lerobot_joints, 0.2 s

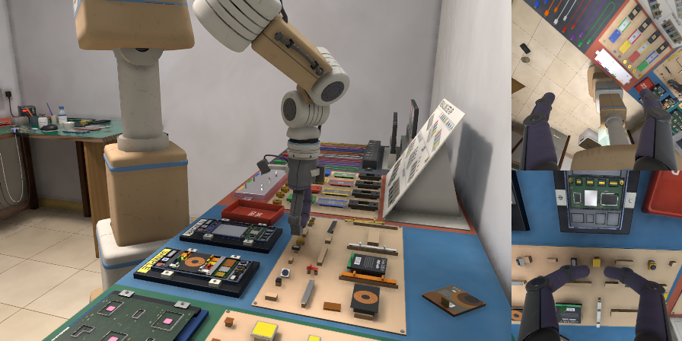R joints 2 55 -33 93 -61 -37 48, 218 -420 831, -1 0 -100, 69 72 0, 19, tips 0 -18 130, 0 17 131. L joints 133 1 -116 81 -73 46 -103, 397 100 1287, 0 0 -100, 0 -100 0, 126, tips 0 75 146, 0 -74 147. Torso joints 685. Base. Camera -168 -1044 1145, 41 88 -26, 91 -42 0
{"right_j1.pos": 2.0, "right_j2.pos": 54.6, "right_j3.pos": -33.3, "right_j4.pos": 92.7, "right_j5.pos": -61.0, "right_j6.pos": -36.7, "right_j7.pos": 48.3, "right_grip.pos": 15, "right_thumb_x.pos": 0.0, "right_thumb_y.pos": -17.9, "right_thumb_z.pos": 130.2, "right_index_x.pos": 0.0, "right_index_y.pos": 17.4, "right_index_z.pos": 130.9, "left_j1.pos": 133.5, "left_j2.pos": 1.2, "left_j3.pos": -115.9, "left_j4.pos": 81.3, "left_j5.pos": -73.4, "left_j6.pos": 46.4, "left_j7.pos": -103.2, "left_grip.pos": 100, "left_thumb_x.pos": 0.0, "left_thumb_y.pos": 74.6, "left_thumb_z.pos": 146.0, "left_index_x.pos": 0.0, "left_index_y.pos": -74.0, "left_index_z.pos": 146.6, "t1.pos": 685.4, "forward.pos": 0.0, "left.pos": 0.0, "turn_left.pos": 0.0}

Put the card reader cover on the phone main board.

{"right_j1.pos": 2.2, "right_j2.pos": 52.8, "right_j3.pos": -34.4, "right_j4.pos": 88.7, "right_j5.pos": -57.4, "right_j6.pos": -36.6, "right_j7.pos": 44.2, "right_grip.pos": 15, "right_thumb_x.pos": 0.0, "right_thumb_y.pos": -17.8, "right_thumb_z.pos": 130.2, "right_index_x.pos": 0.0, "right_index_y.pos": 16.9, "right_index_z.pos": 130.9, "left_j1.pos": 133.5, "left_j2.pos": 1.2, "left_j3.pos": -115.9, "left_j4.pos": 81.2, "left_j5.pos": -73.4, "left_j6.pos": 46.5, "left_j7.pos": -103.2, "left_grip.pos": 100, "left_thumb_x.pos": 0.0, "left_thumb_y.pos": 74.6, "left_thumb_z.pos": 146.0, "left_index_x.pos": 0.0, "left_index_y.pos": -74.0, "left_index_z.pos": 146.6, "t1.pos": 685.3, "forward.pos": 0.1, "left.pos": 0.0, "turn_left.pos": 0.0}
